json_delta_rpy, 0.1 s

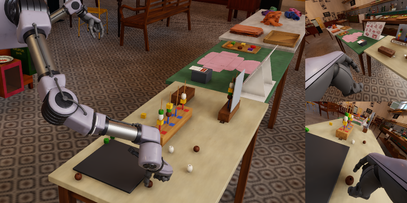R 352 -541 36, -10 23 -97, 95 30 -2, 27, tips 15 17 125, 23 75 126, 5 43 74, -11 40 66, -27 38 59. L 549 399 333, 4 -37 -93, -97 -23 6, 18, tips 15 -24 124, 22 -69 126, 5 -44 74, -11 -40 66, -27 -38 59. Base. Camera -239 -1398 857, 50 75 -43, 85 -53 6

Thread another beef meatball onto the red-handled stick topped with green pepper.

{"right": {"position": {"x": -1.0, "y": 1.3, "z": -5.1}, "grip": 0.16, "thumb": {"thumb_x": 0.0, "thumb_y": 3.2, "thumb_z": 0.0}, "index": {"index_x": 0.0, "index_y": -3.3, "index_z": 0.0}}, "left": {"grip": 0.19}}
